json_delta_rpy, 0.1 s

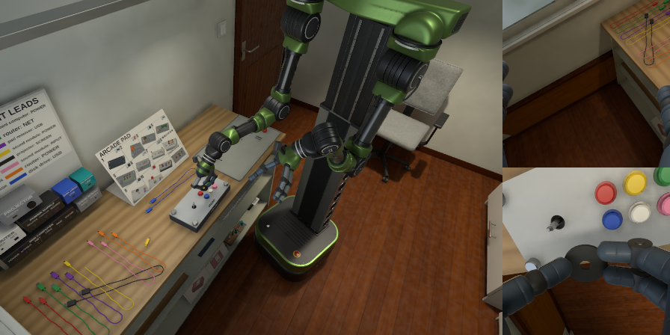R 594 -201 142, 16 0 -99, -98 -15 -15, 22, tips 0 -20 129, 12 17 131, -12 21 131. L 596 165 492, 85 5 -53, -16 -93 -34, 126, tips 0 75 145, 12 -75 147, -12 -74 146. Base. Camera 1052 555 1184, -49 -49 -72, -75 65 7

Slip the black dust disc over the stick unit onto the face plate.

{"right": {"position": {"x": 12.0, "y": 2.6, "z": -9.3}, "grip": 0.06}}
